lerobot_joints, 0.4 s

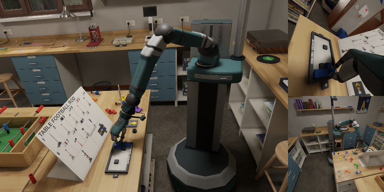R joints 36 59 89 -7 -11, 589 -372 841, -3 -11 -99, 89 -46 2, 2, tips 15 34 124, 16 58 126, 6 44 70. Torso joints 703. Base. Camera 1312 106 1608, -79 -34 -51, -34 93 -9
{"j1.pos": 35.9, "j2.pos": 58.9, "j3.pos": 89.3, "j4.pos": -7.1, "j5.pos": -10.7, "grip.pos": 2, "thumb_x.pos": 14.8, "thumb_y.pos": 34.4, "thumb_z.pos": 124.0, "index_x.pos": 15.7, "index_y.pos": 58.3, "index_z.pos": 125.8, "middle_x.pos": 6.3, "middle_y.pos": 43.9, "middle_z.pos": 69.5, "t1.pos": 702.6, "forward.pos": 0.0, "left.pos": 0.0, "turn_left.pos": 0.0}

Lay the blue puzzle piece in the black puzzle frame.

{"j1.pos": 35.9, "j2.pos": 59.7, "j3.pos": 89.4, "j4.pos": -8.0, "j5.pos": -10.7, "grip.pos": 0, "thumb_x.pos": 15.0, "thumb_y.pos": 37.1, "thumb_z.pos": 123.7, "index_x.pos": 15.6, "index_y.pos": 55.3, "index_z.pos": 125.0, "middle_x.pos": 6.3, "middle_y.pos": 43.7, "middle_z.pos": 69.3, "t1.pos": 702.6, "forward.pos": 0.0, "left.pos": 0.0, "turn_left.pos": 0.0}
